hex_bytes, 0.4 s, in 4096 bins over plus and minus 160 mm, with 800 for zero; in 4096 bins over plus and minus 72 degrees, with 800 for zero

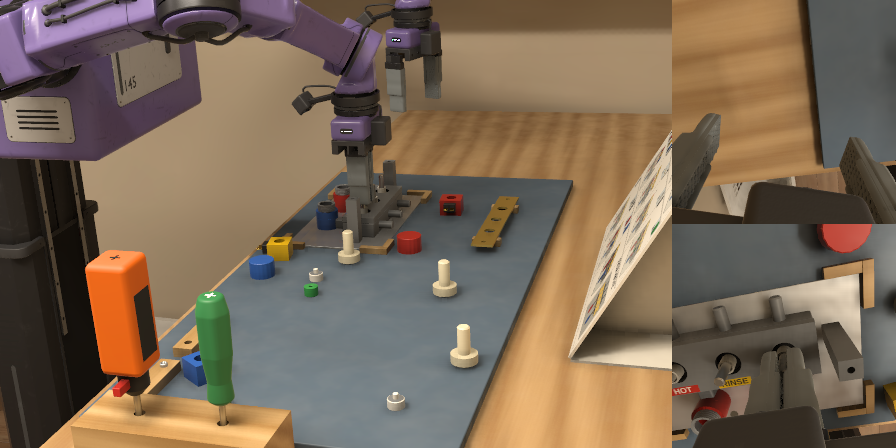R 5 486 1486, 0 100 0, -32 1 -95, 6. L 108 422 1796, 0 100 0, -62 0 -78, 94. Base. Camera 558, -2 34 94, 100 7 0

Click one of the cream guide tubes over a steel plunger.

8027FC7C4800800800CDE800800800800800800000800800800
